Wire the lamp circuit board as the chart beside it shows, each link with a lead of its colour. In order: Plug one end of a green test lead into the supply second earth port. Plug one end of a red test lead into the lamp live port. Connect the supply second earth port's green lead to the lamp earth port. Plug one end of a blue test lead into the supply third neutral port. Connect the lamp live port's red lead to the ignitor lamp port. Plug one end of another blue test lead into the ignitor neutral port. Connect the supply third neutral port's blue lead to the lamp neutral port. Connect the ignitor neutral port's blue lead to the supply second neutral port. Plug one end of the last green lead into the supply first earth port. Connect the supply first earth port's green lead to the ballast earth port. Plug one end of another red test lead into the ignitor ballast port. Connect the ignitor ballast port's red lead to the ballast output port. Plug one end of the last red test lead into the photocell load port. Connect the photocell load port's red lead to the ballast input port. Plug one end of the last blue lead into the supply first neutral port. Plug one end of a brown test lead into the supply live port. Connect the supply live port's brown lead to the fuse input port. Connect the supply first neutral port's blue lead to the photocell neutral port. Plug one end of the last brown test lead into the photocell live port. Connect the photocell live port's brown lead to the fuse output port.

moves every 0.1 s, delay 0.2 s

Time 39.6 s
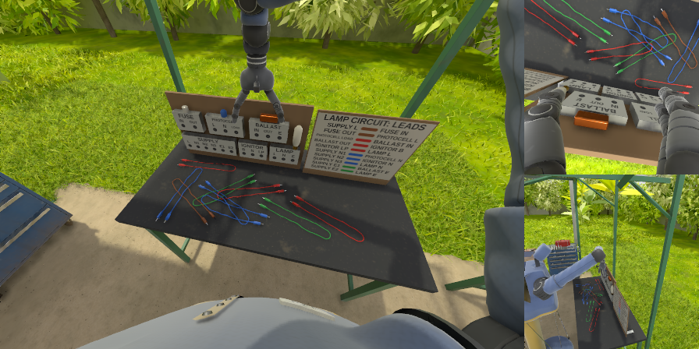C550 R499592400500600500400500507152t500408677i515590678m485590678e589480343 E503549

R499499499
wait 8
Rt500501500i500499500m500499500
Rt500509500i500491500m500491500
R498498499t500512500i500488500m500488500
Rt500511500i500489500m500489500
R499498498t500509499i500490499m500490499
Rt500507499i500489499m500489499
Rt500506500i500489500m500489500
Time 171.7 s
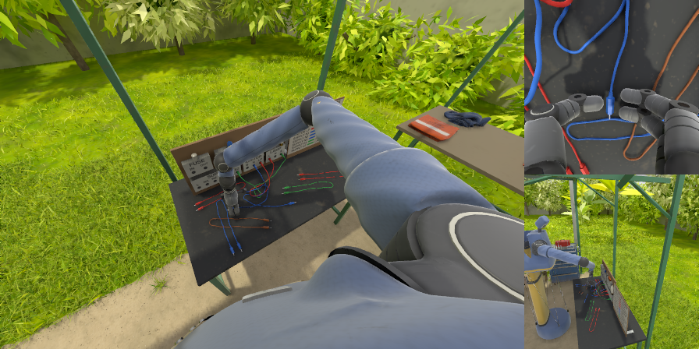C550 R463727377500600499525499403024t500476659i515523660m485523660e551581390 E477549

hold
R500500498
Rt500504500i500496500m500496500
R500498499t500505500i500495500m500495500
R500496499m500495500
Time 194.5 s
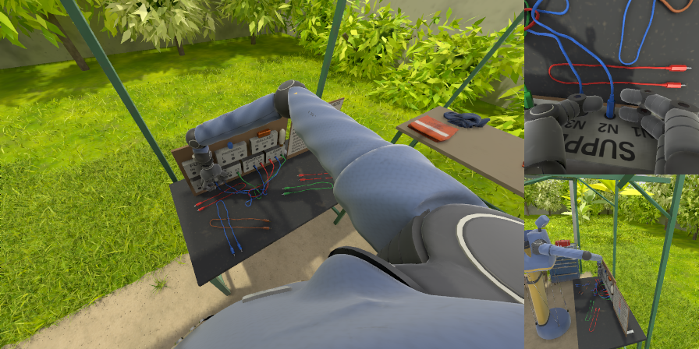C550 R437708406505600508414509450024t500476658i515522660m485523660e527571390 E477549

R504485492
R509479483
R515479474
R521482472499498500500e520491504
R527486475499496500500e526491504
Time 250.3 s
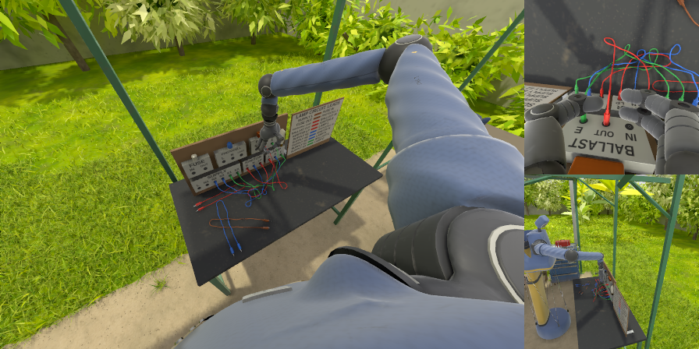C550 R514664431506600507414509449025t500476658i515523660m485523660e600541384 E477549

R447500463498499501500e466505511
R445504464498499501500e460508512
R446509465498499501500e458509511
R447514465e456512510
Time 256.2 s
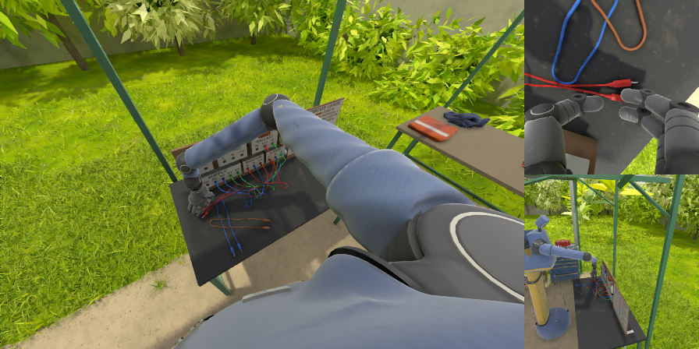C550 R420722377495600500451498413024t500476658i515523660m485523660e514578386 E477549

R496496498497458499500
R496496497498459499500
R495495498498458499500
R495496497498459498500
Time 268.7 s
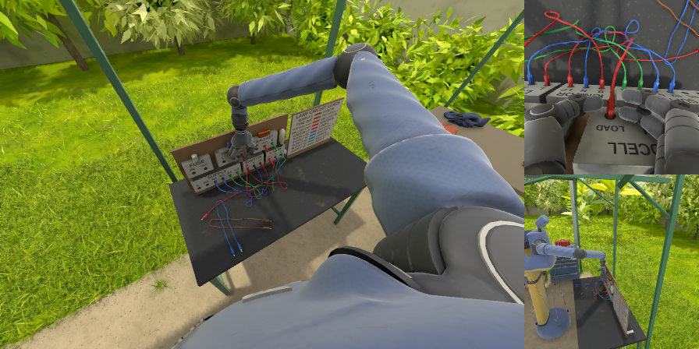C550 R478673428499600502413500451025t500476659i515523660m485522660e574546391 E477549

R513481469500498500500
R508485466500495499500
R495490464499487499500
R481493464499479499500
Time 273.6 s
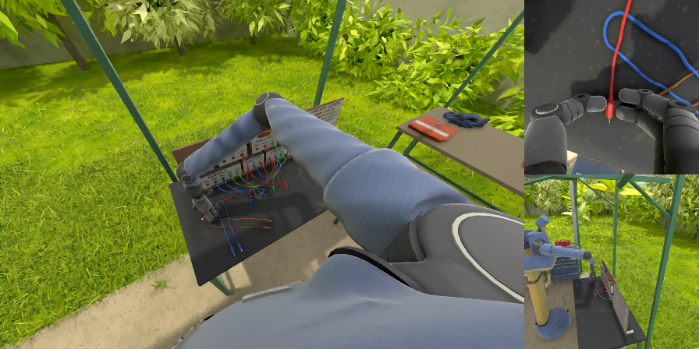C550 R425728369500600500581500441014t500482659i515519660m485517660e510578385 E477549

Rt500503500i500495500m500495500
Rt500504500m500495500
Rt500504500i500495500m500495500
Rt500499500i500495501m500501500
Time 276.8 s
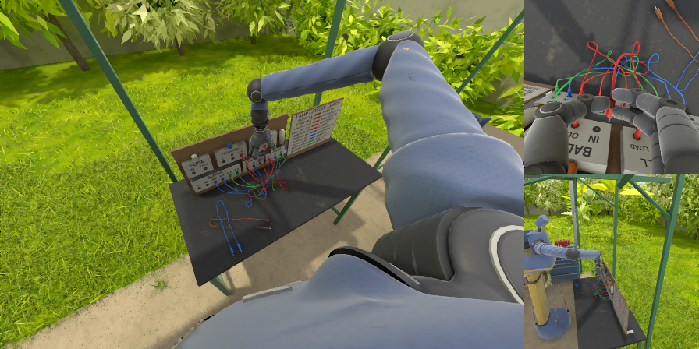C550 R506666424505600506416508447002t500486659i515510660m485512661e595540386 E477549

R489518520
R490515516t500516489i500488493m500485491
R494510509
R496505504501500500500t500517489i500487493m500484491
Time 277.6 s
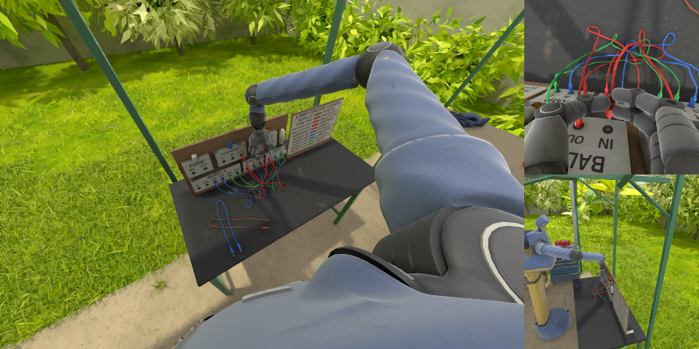C550 R502675435506600506414509449001t500486659i515509661m485511661e587546388 E477549

hold
Rt500520486i500485490m500481489
hold
Rt500521485i500484489m500480488
hold
hold
Rt500522484i500483488
hold
Rm500479487
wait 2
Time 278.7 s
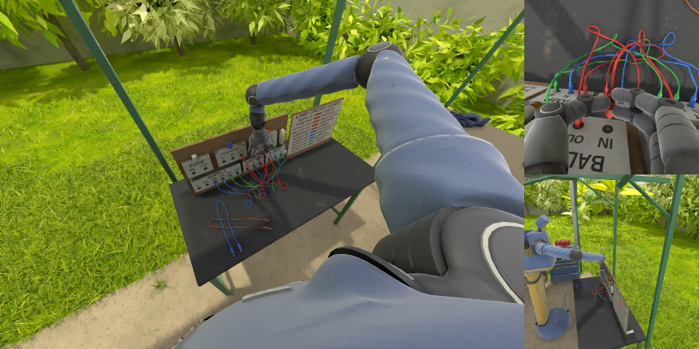C550 R502675435506600507414509449001t500487659i515509661m485511661e587546388 E477549

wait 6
R498498501
R497499504500501500500
R496499505
R496499505500502500500
R496498505
R496498504
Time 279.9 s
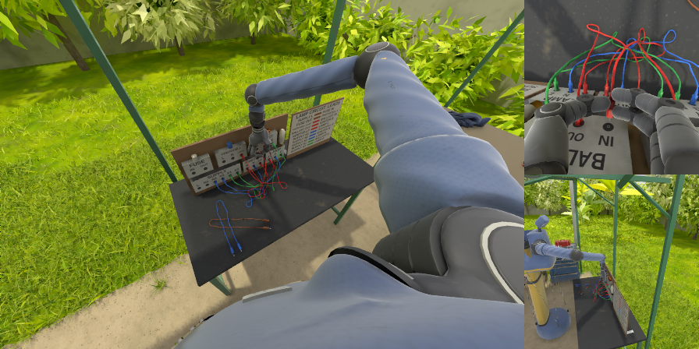C550 R501675437506600506414509450001t500487659i515509661m485511661e585546389 E477549

R496497504
R496497503
R497497502501500500500
hold
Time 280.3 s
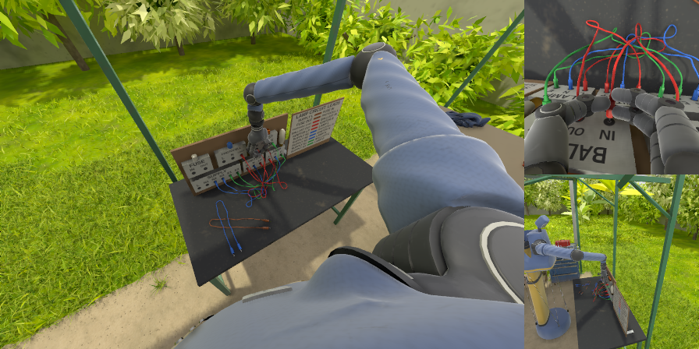C550 R500675439506600506413509451001t500487659i515509661m485511661e583547389 E477549

hold
hold
hold
hold
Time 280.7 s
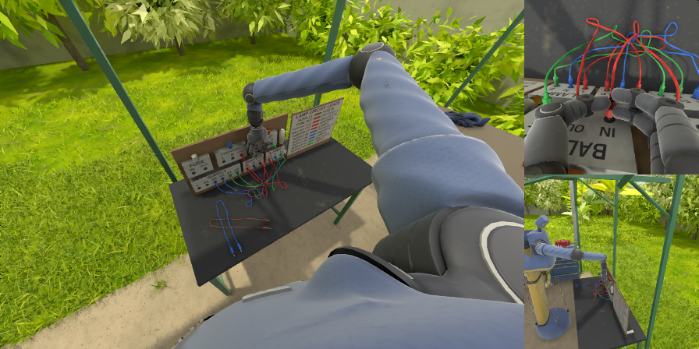C550 R500675440506600507413509451001t500487660i515509661m485511661e583547389 E477549

R498497501
R496496504
R495496506
R494496508
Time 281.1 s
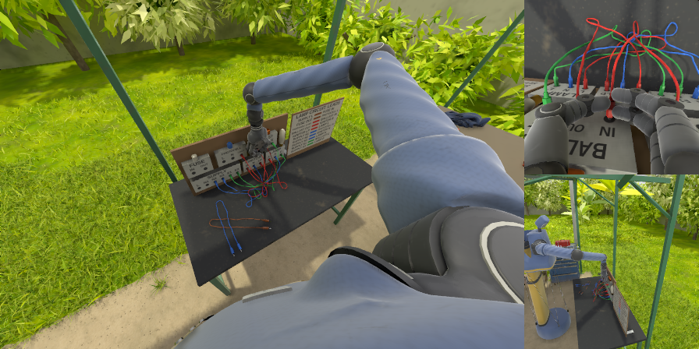C550 R500675440506600506413509451001t500487660i515509661m485511661e582547390 E477549

hold
hold
R498497501
R499498499
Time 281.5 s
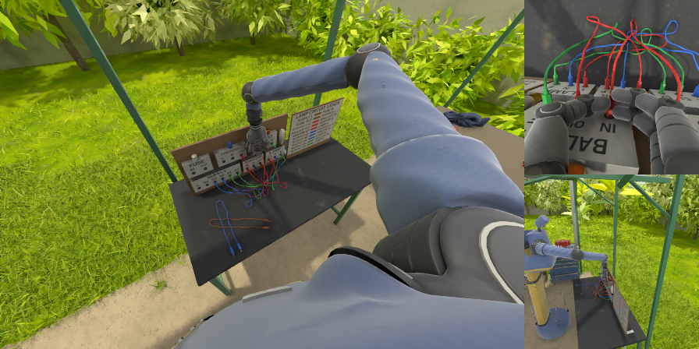C550 R499675442507600506413509451001t500487660i515509661m485512662e581547390 E477549

hold
hold
R499498499t500522484m500479487
R499498498t500515489i500490492m500486491e499498500
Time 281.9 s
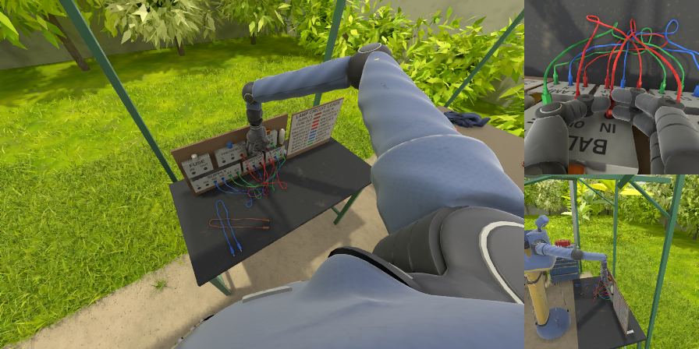C550 R499675441506600507413509451001t500487660i515509661m485511662e581547390 E477549

Rt500501496i500503497m500500496
Rt500491500i500513499m500510498
R500498498t500488501i500514500m500512499
R500498498t500489501m500511501
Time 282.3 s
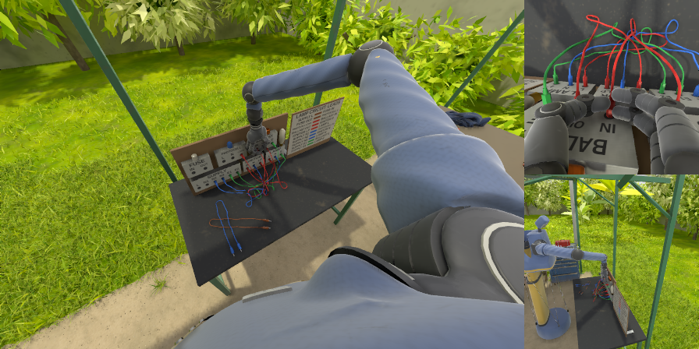C550 R499674441506600507413509451003t500486658i515510659m485512660e581545390 E477549

Rt500495500i500505501m500505501
Rt500499499m500501500
Rt500501499
Rt500501500
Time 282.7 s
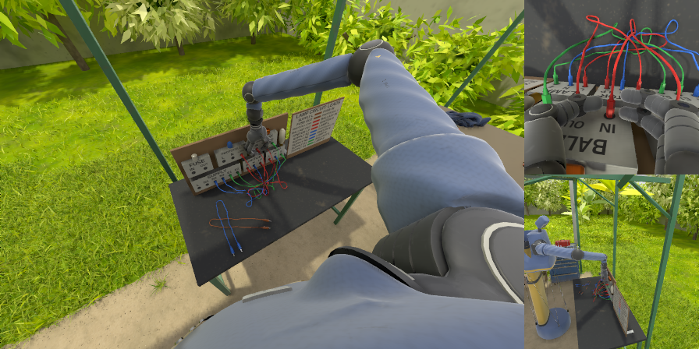C550 R499674441506600507413509451025t500475659i515523660m485523660e582545390 E477549

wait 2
R501491495
R504484491
R509479482
R514479472500499500500
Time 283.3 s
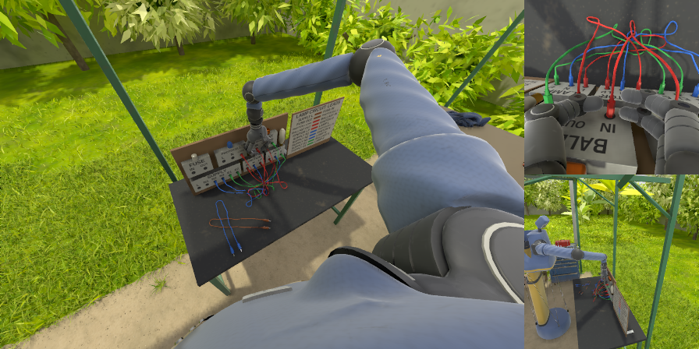C550 R500671440506600507413509451025t500476659i515523660m485523660e584544389 E477549

R515481464499495500500
R512485460499490500500e522491493
R503490455499480499500
R494493451500470499500
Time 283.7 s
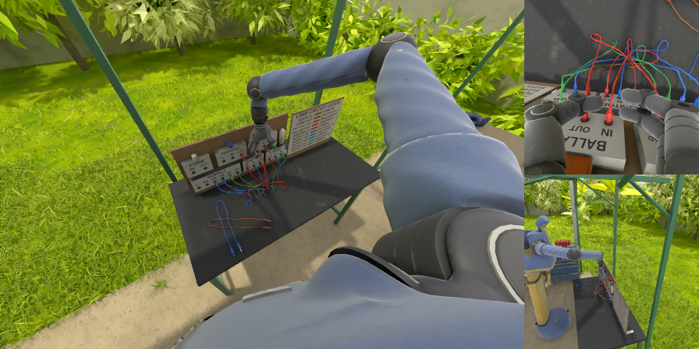C550 R505664427505600508417509445025t500476659i515523660m485523660e594540386 E477549

R488497450500463499500
R486498452499460499500e502496499
R485501452499459499500e499497500
R485503452499459499500e497499501
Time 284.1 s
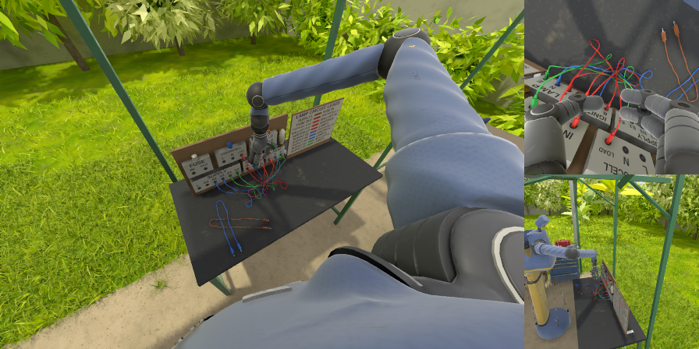C550 R502664407502599510453510412025t500476659i515523660m485523660e597537385 E477549

R485510453499459500500e495505502
R485516454500459500500e494508503
R486525453500459500500e492515504
R485530454500460500500e488520505
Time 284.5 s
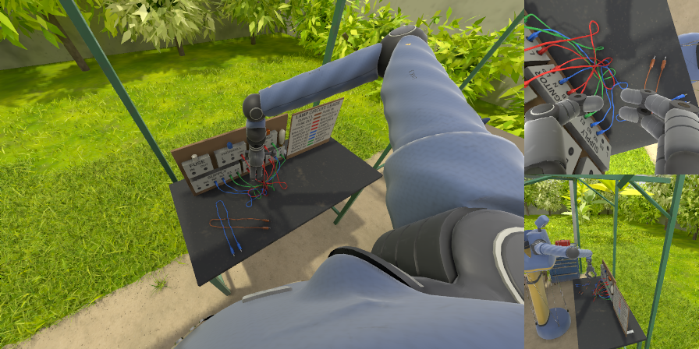C550 R495668389498599510510510401025t500476659i515523660m485523660e594538386 E477549

R485533454500459500500e485523506
R485534455500460500500e484525506
R485534455500460500500e480523506
R486536454500459500500
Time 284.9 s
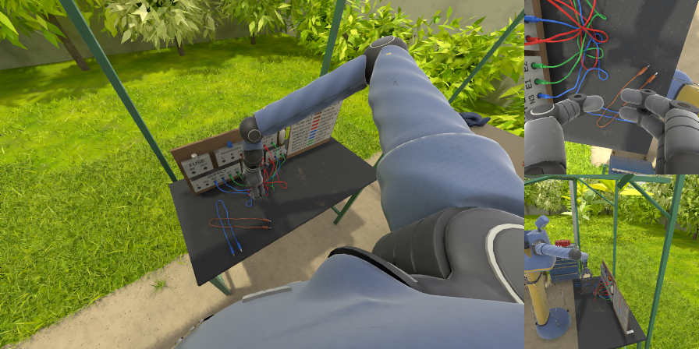C550 R489681370493599507564510424025t500476659i515523660m485523660e586545389 E477549

R485534454500459501500
R486534455500460501500
R486535455500459500500e471528504
R486534456500460500500e466527502
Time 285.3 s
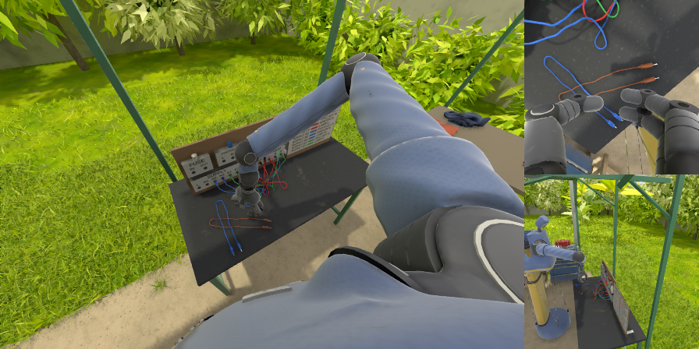C550 R483696352490600502595510472025t500476659i515523660m485523660e574556392 E477549

R486532459500463501500e470525501
R487530462500466501500e474527500
R490523468500471501500e486534496
R491520472500476501500e493536495
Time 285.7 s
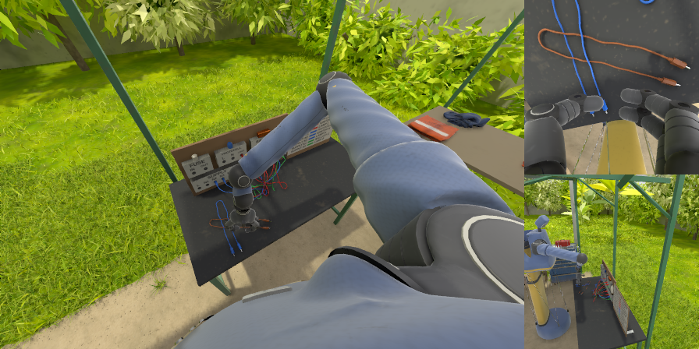C550 R477711335491600497596510525025t500476659i515523660m485523660e559568393 E477549

R494515479500482501500e495525496
R495511484500487501500e492514497
R496506489500491500500e494507499
R497503493500495500500
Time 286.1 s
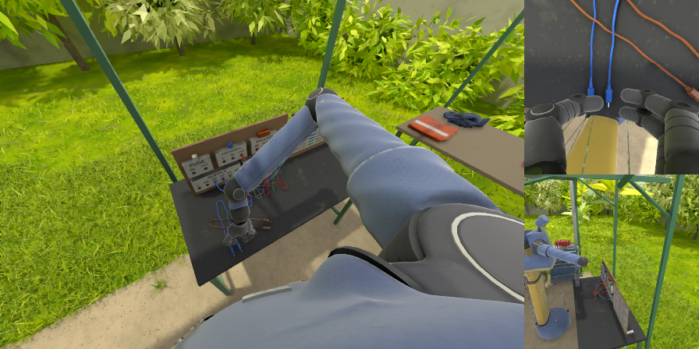C550 R474718326491599495585511551025t500476659i515523660m485523660e554579391 E477549

hold
hold
hold
hold
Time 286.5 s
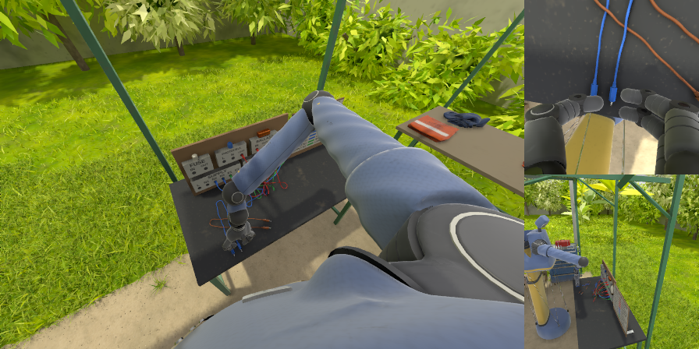C550 R474719325491599494583511555025t500476659i515523660m485523660e553580391 E477549

hold
R498506501500502500500
R497512503500504500500
R497516504501505500500
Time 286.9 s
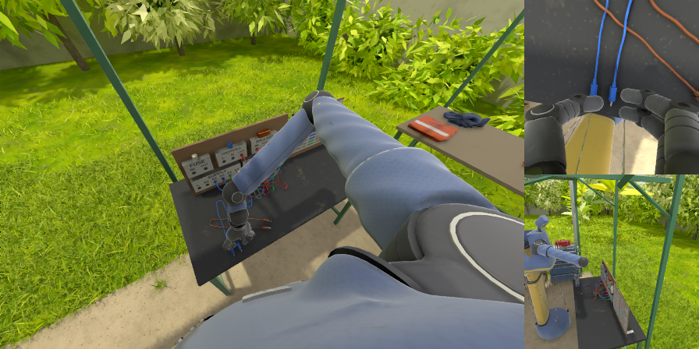C550 R473720325491599494583511554025t500476659i515523660m485523660e553580391 E477549

R498517504501505500500
R499516501
R499513500
R499507498
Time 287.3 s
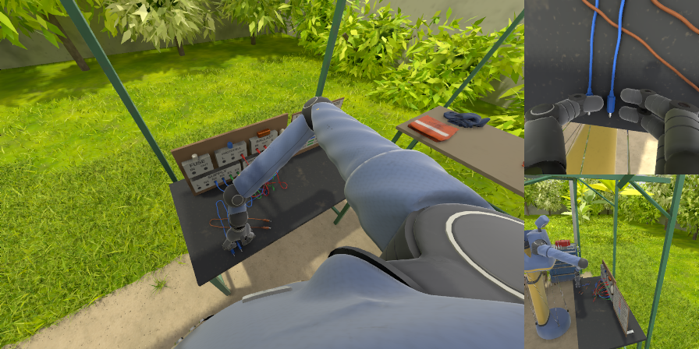C550 R473727327491599495586510549025t500476659i515523660m485523660e553586390 E477549

hold
hold
R500500499t500504501i500495500m500495500
R500498499
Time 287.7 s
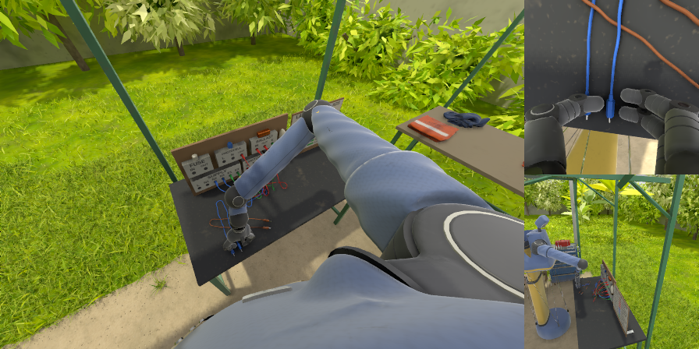C550 R472728327490599495586511549024t500477658i515523660m485523660e554587390 E477549

Ri500495500m500495500
Rt500503500i500495500m500495500
Rt500503500i500495500m500495500
Rt500503500i500495500m500495500
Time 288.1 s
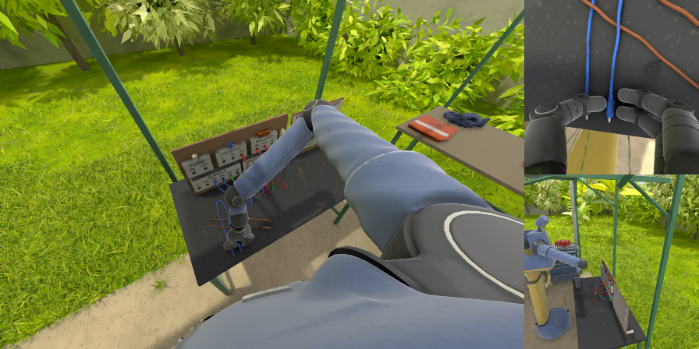C550 R473728327491599495586511549014t500481659i515517660m485517660e553587389 E477549

Rt500504500i500495500m500495500
Rt500504500i500495500m500495500
Rt500504500i500495500m500495500
Rt500500499i500499500m500499500
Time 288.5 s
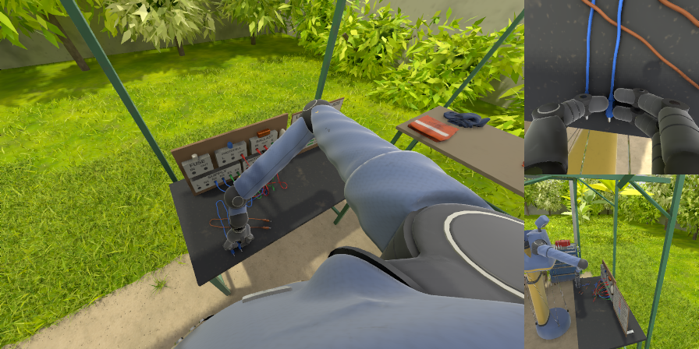C550 R473728327491599495586510549005t500485659i515511660m485512660e553587390 E477549

Rt500507494i500495496m500494496
R500495498501500498500t500515489i500489492m500488492
R499489498502501496500t500521485i500485489m500483489
R498481498503502494500t500521486i500484491m500482490
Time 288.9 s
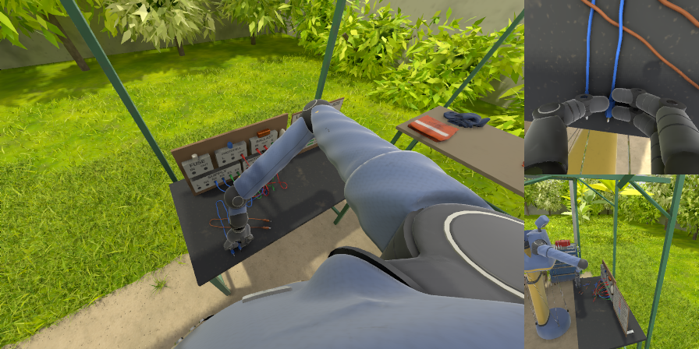C550 R473728327492600495586510549003t500485658i515509659m485511660e552586390 E477549

R498476499504505493500e471480503
R497476501502511495500e482480503
R496479504501518497500t500522485i500483489m500481489e496486503
R493481510500526499500e508491503
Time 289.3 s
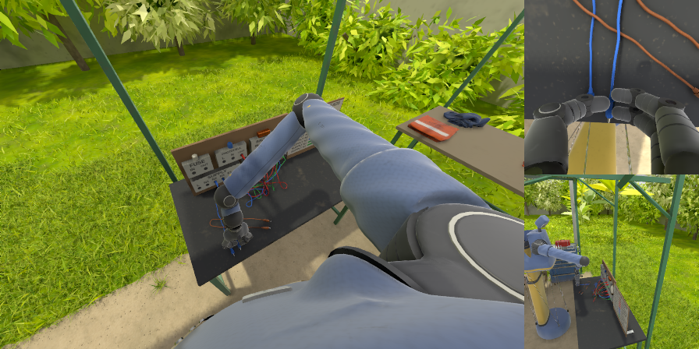C550 R472719327499600499591501542001t500486659i515508660m485511660e543580391 E477549

R489482516499532500500e511492502
R484483522499537501500
R482485523500538501500
R482487524500539501500
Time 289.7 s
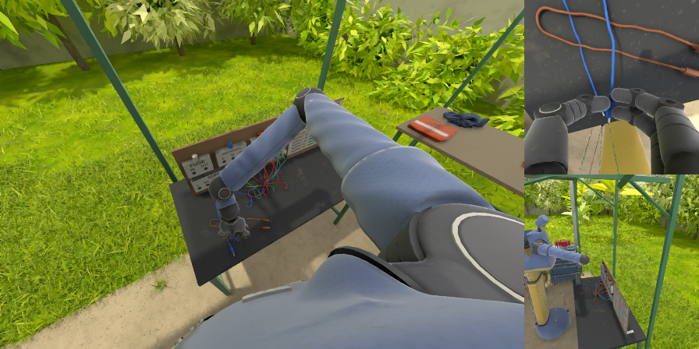C550 R468712334498600499600502500001t500486659i515509660m485511660e545576391 E477549

R482489523500539501500e508499501
R482490524500540501500e507499501
R482490524501539501500e505500501
R482491524501539501500e502502500
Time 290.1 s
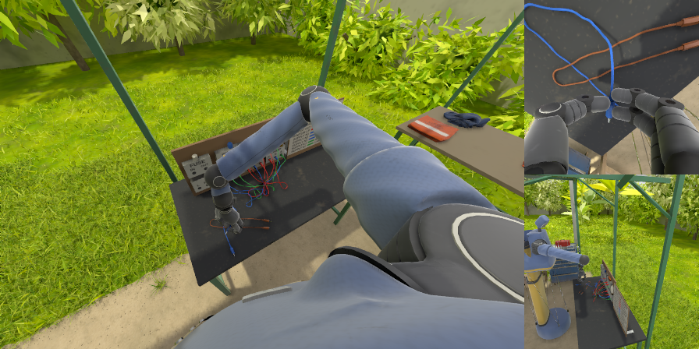C550 R461708344497600500584503446001t500486659i515509660m485511660e548576392 E477549

R483492523501539501500e500502500
R483491523501539501500e499502500
R482491523501539501500e496504499
R482491522501539501500e494504499
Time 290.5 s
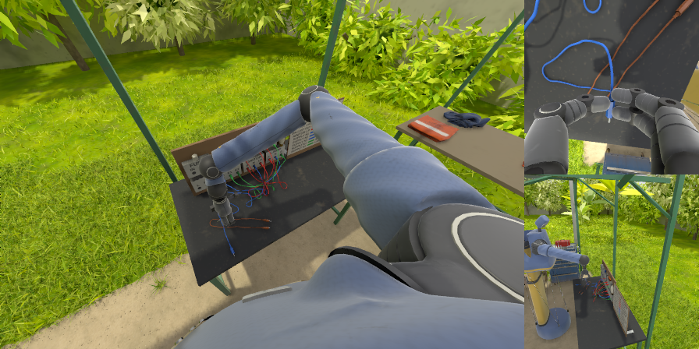C550 R454704355496600503542504409001t500486659i515509660m485511660e547576391 E477549

R482491523502539501500e492503499
R482491523502539501500e489501499
R482491523501539500500e480488500
R483491523501539500500e477484500
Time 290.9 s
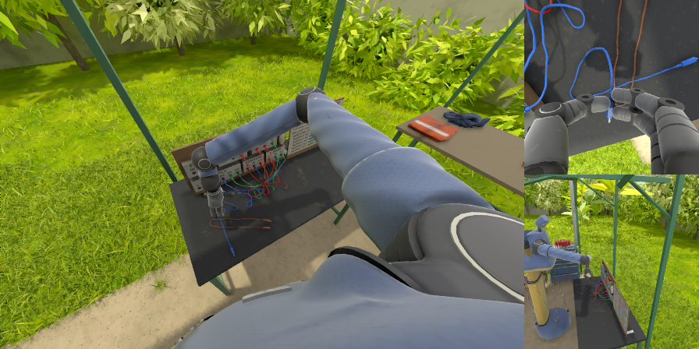C550 R447701365497600507486506401001t500486659i515509660m485511660e543577391 E477549

R482491524502539500500e476481500
R482492524502538500500e476484499
R481494525502536500500e479492498
R482499526501530500500
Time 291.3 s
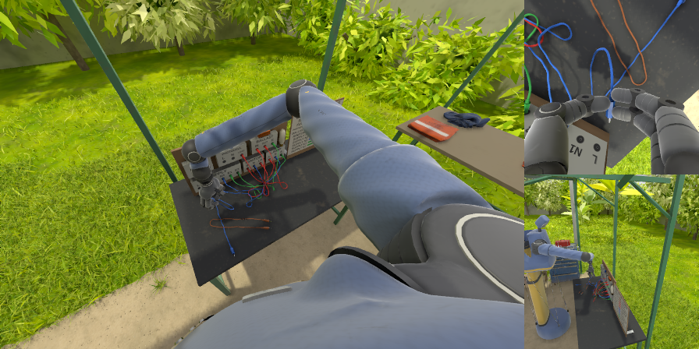C550 R440698375502600508436507423001t500486659i515509660m485511660e534569391 E477549

R483505524501522499500
R485512523501512500500
R485516521501505500500
R489517519
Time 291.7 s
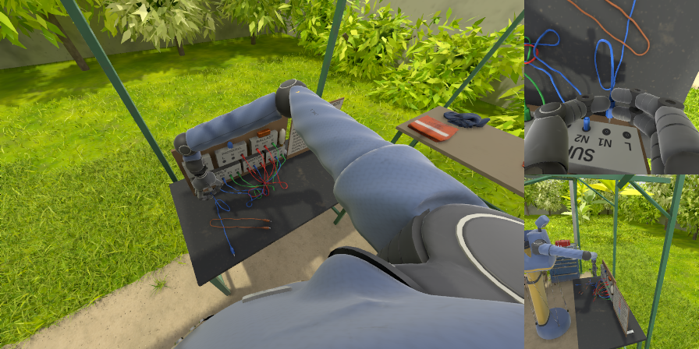C550 R434700386505600508415509449001t500486659i515509660m485511660e526572390 E477549

R490514514
R494509509
R497504504
R499501501
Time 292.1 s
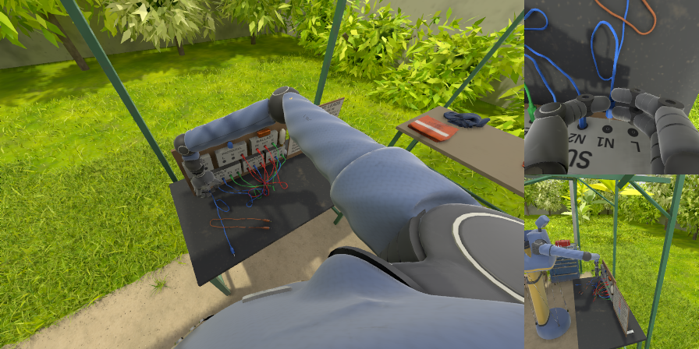C550 R430707393506600508414509450001t500486659i515509660m485511660e522576388 E477549

hold
hold
hold
hold
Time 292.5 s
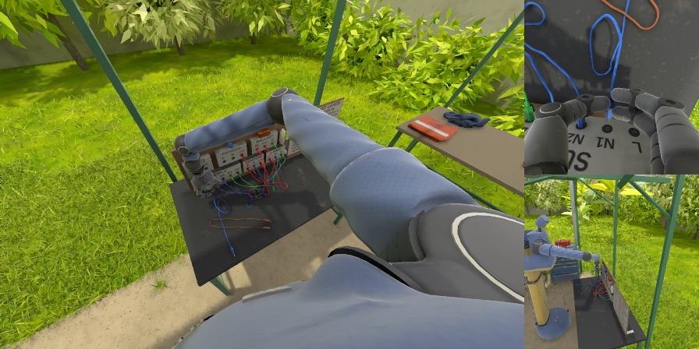C550 R430707394505600508414509450001t500486659i515509660m485511660e522576388 E477549

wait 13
R498499502
R497499504500501500500
R497499505
R497500505
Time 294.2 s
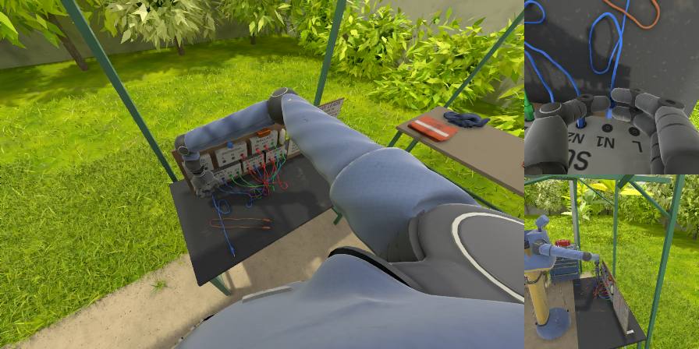C550 R429708395505600508414509450001t500486659i515509660m485511660e522576388 E477549

R497499505501501500500
R496498504e496497499
R496497504
R496497504500500500500
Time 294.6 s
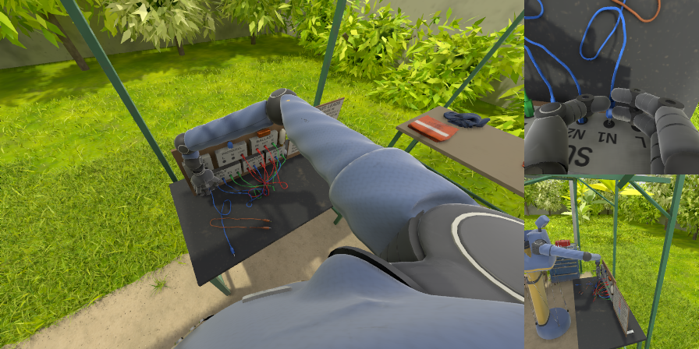C550 R428708397505599509413509451001t500486659i515509660m485511660e520576387 E477549

hold
hold
hold
R497496503
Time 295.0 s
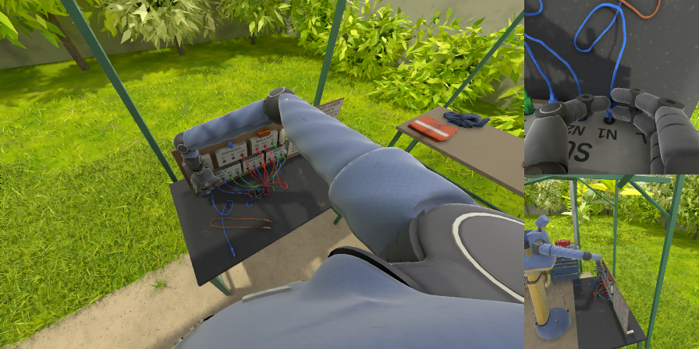C550 R427708398506600508413509451001t500486659i515509660m485512661e519576388 E477549

R495495506
R494495508
R494495508
R494496508
hold
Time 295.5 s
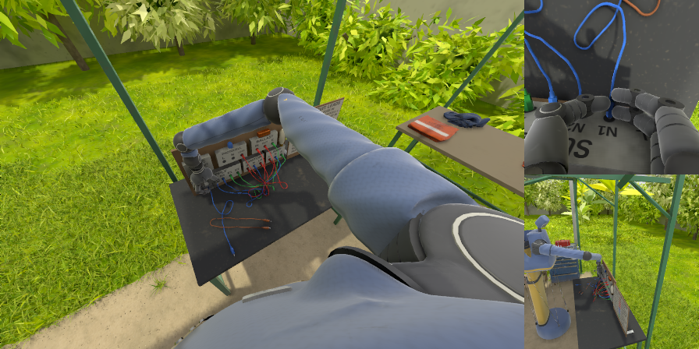C550 R427707400506600508413509451001t500486659i515509660m485511661e518576387 E477549

R498497502
R499498500
R499498499
hold
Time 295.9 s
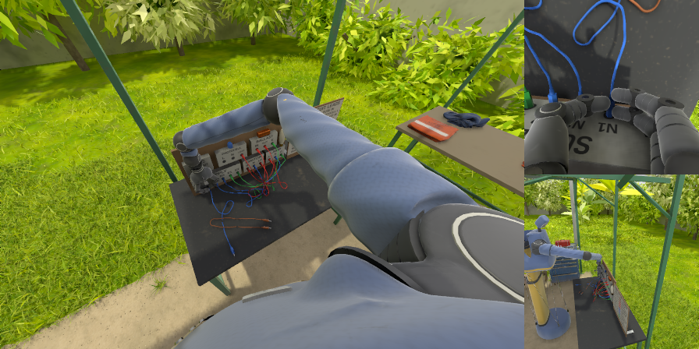C550 R426707401505600508413509451001t500486659i515509660m485511661e518576388 E477549

hold
R499498499t500520486i500485490m500482489
Rt500508493i500496495m500493494
R500499499t500494500i500509499m500506498
Rt500490499i500514500m500511499
Rt500488500i500515501m500512500
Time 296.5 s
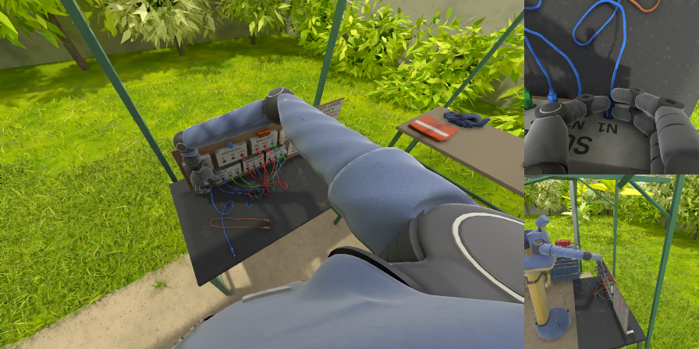C550 R426707400505600508413509451002t500486659i515509660m485512661e519576387 E477549

Rt500492500i500509501m500508501
Rt500498500i500503500
hold
Rm500499500
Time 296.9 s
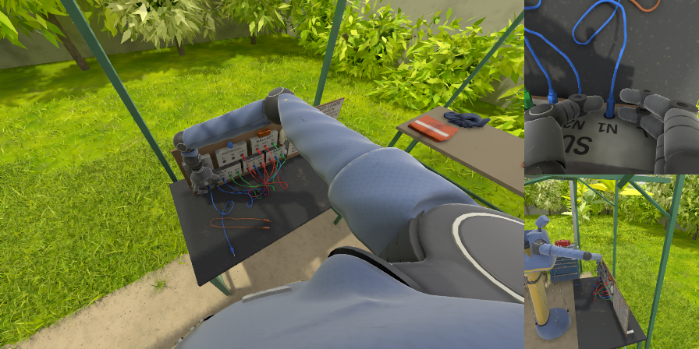C550 R426707400505599509413509451026t500475658i515523660m485523660e519576387 E477549

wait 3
R501492495
R504485491
R509479483
R514478474500499500500
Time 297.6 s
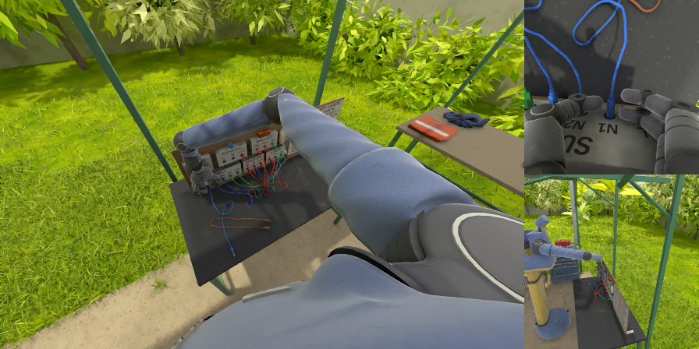C550 R427706399505599509413509451024t500476659i515523660m485522660e520574388 E477549

R519478468500496500500e519487506
R522478468499491499500
R526475473499480499500
R529471478499470499500
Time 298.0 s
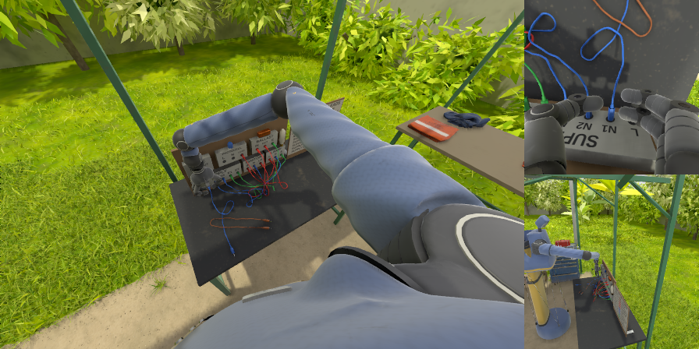C550 R433697389504599510415509448024t500476659i515523660m485522660e528568390 E477549

R530468484499463499500
R529469487499460499500e534469505
R528470489500459499500
R528470490500460498500
